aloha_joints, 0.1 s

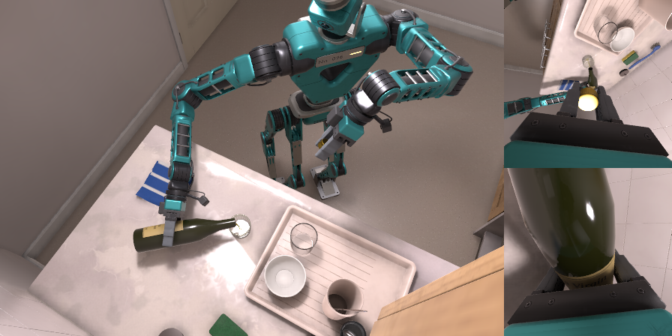R joints -33 55 36 98 -147 23 -67, 437 -644 972, 86 -39 -33, 35 -2 94, 76. L joints 108 -4 -68 69 -77 81 142, 417 -187 1248, 7 -56 -83, 87 -37 32, 31. Torso joints 221. Camera 832 -450 2069, -45 9 -89, 28 96 -5
[1.891, -0.071, -1.183, 1.210, -1.346, 1.419, 2.474, 0.33, -0.578, 0.963, 0.623, 1.706, -2.566, 0.403, -1.170, 0.81, 0.221]

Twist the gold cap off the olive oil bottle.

[1.891, -0.068, -1.182, 1.215, -1.347, 1.418, 2.476, 0.00, -0.578, 0.963, 0.631, 1.718, -2.575, 0.418, -1.170, 0.70, 0.222]
